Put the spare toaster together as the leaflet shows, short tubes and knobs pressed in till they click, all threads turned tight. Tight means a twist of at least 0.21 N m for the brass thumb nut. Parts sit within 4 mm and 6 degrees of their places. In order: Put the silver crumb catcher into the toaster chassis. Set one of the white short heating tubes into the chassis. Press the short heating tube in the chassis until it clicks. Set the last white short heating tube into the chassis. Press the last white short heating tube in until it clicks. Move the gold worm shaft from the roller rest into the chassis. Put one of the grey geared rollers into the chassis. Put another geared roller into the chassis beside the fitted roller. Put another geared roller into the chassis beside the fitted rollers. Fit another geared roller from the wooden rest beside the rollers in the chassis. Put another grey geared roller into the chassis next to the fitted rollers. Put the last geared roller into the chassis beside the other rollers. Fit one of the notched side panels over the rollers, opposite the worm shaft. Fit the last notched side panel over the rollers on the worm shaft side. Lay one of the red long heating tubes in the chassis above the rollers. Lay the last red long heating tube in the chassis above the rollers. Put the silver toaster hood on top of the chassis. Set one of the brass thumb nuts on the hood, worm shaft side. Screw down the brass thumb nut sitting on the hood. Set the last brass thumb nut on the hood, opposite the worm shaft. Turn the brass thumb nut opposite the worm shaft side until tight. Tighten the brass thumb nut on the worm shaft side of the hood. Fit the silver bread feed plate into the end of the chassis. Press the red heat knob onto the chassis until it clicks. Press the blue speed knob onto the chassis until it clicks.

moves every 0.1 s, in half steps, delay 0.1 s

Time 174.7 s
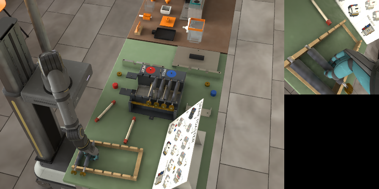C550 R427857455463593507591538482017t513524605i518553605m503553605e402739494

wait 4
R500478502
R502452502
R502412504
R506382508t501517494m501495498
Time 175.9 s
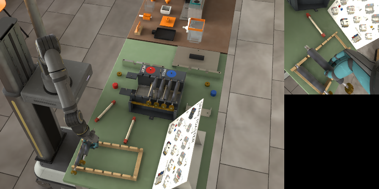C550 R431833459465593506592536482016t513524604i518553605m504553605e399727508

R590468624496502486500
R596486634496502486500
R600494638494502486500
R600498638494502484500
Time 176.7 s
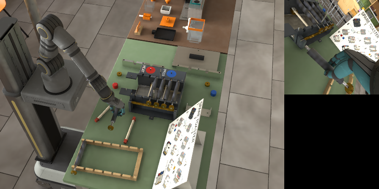C550 R462828502480598501596520478016t513524604i518553605m504553605e399719529

R596498632494502484500
R594498630494502484500
R596496632494502484500e544520599
R598496636494502484500e542530613
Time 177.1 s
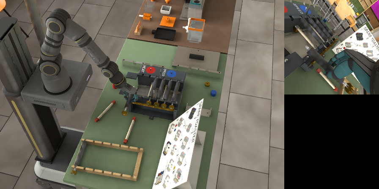C550 R478828522488599498596511476016t513524604i518553605m504553605e406720540

R594500632496502484500e536538615
R584504620496502486500
R564514591496502488500
R541526559
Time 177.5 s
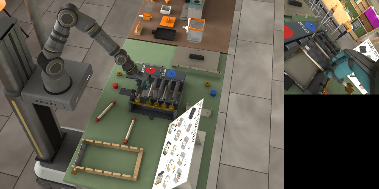C550 R494829544496600495597502474016t513524604i518553605m504553605e414727561

R521528530
R508520510
hold
hold
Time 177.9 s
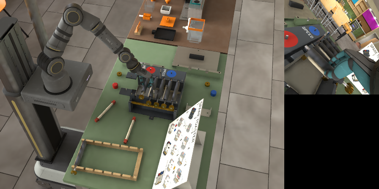C550 R497832548498600494597500474016t513524604i518553605m504553605e416731566

hold
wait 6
R500504498500502500500
R498510498498504500500
R498512498496506500500
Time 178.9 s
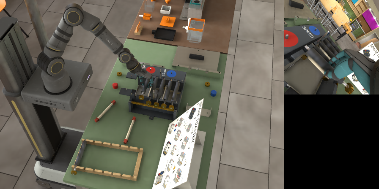C550 R497833548498600494596500474016t513524604i518553605m504553605e417731566

R498512498
R500512496496504500500
R500514498
R500514500
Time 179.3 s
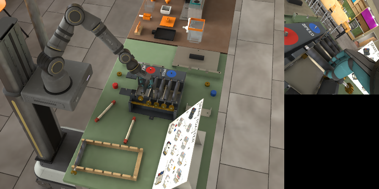C550 R497835548498600492596499471016t512524604i518553605m504553605e417733569

R502512502
R502512504502500500500
R502512502504500500500
R500510500506500498500
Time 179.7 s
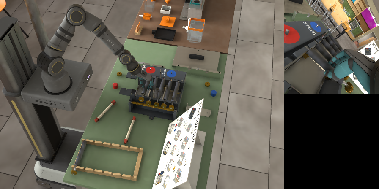C550 R497837549498600492596499471016t512524604i518553605m504554605e418735571

R498512496510500498500
R498510496512500496500t503517495m500494498
R500508496510500498500
R500504496
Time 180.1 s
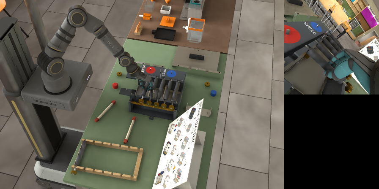C550 R497839549500600497596499471016t512524604i518553605m504553605e420734568

hold
hold
hold
R500500498500500500500
hold
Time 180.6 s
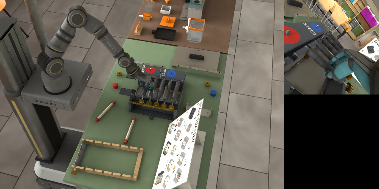C550 R497839549500600498596499471016t512524604i518552605m504553605e420734566

hold
hold
R500498498500500500500
hold
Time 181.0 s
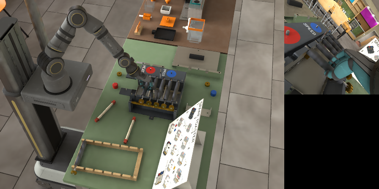C550 R497839549501600498596499471016t512524604i518552605m504553606e420734566

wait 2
R500500498t503516495i500490497m500495498
Rt501507498i500496499m500498499
Rt500499500i499500500m500501500
Rt500499500i499501500
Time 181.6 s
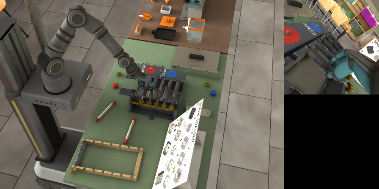C550 R497839549501600498596499471017t512523604i518553605m504553606e420734566

Rt500498500i500502500m500502500
Rt500498500i500502500m500503500
Rt500496500i500504500m500505500
Ri500505500m500508500
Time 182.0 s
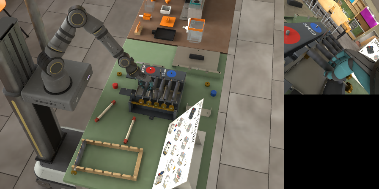C550 R497839549501600498596499471021t512521604i517555606m504554606e420734566

Rt501498500m500509500
Rm500509500
Rm500509501
R504488496502500502500m499509501
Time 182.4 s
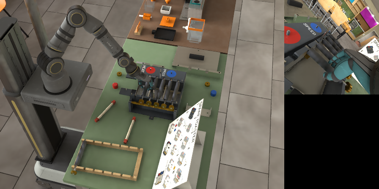C550 R496839549501600498596499471027t513518604i517560606m504556604e420734566

R504466496i500501500m499510502
R500436484t500499500i500502500m499511502
R491406470502500502500m500503501
R473404439502498504500m500497500
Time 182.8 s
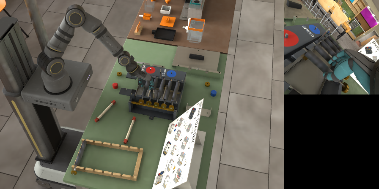C550 R497835548500600499596499471033t513518604i517561606m503566605e418731564

R458420405502498506500m501495500
R444448373502496508500
R437472355502496508500
R431486349502496508500e460478399
